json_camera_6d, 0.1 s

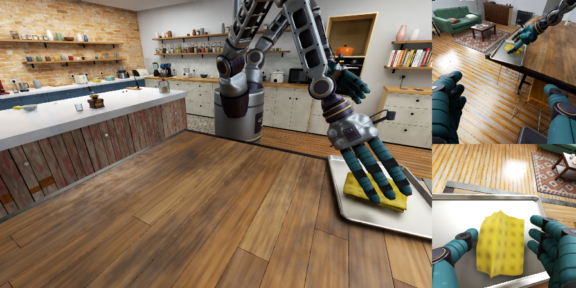R 517 117 625, 48 87 -9, -47 17 -86, 131, tips 0 -82 232, 37 77 235, 0 77 234, -37 77 235. L 654 -270 1057, -9 81 -58, -100 -8 4, 202, tips 0 120 232, 37 -117 234, 0 -117 234, -37 -117 234. Camera 1507, -2 -91 -42
{"right": {"position": [0.517, 0.117, 0.625], "rotation": [0.741, -0.456, -0.494, -0.473, 0.169, -0.865], "gripper": 0.131, "thumb": [0.000, -0.082, 0.232], "index": [0.037, 0.077, 0.235], "middle": [0.000, 0.077, 0.234], "ring": [-0.037, 0.077, 0.235]}, "left": {"position": [0.654, -0.270, 1.057], "rotation": [0.014, -0.578, -0.816, -0.996, -0.083, 0.041], "gripper": 0.202, "thumb": [0.000, 0.120, 0.232], "index": [0.037, -0.117, 0.234], "middle": [0.000, -0.117, 0.234], "ring": [-0.037, -0.117, 0.234]}}

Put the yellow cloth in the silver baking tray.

{"right": {"position": [0.517, 0.117, 0.625], "rotation": [0.741, -0.456, -0.494, -0.473, 0.169, -0.865], "gripper": 0.131, "thumb": [0.000, -0.081, 0.232], "index": [0.037, 0.078, 0.235], "middle": [0.000, 0.077, 0.234], "ring": [-0.037, 0.077, 0.235]}, "left": {"position": [0.654, -0.270, 1.057], "rotation": [0.014, -0.579, -0.815, -0.996, -0.082, 0.041], "gripper": 0.202, "thumb": [0.000, 0.120, 0.232], "index": [0.037, -0.117, 0.234], "middle": [0.000, -0.117, 0.234], "ring": [-0.037, -0.117, 0.234]}}
